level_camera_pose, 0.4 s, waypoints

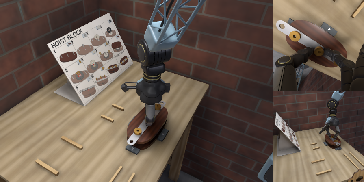R 55 610 612, -1 100 1, 0 -1 100, 32, tips 0 -28 176, 30 120 161, 0 27 179, -30 125 157. Camera 688, 1 63 78, 100 -2 0
R514653403499600501500499600032t500500500i500500500m500500500r500500500

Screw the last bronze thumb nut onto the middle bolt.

R514652403499600500426499567032i500502498r500499500
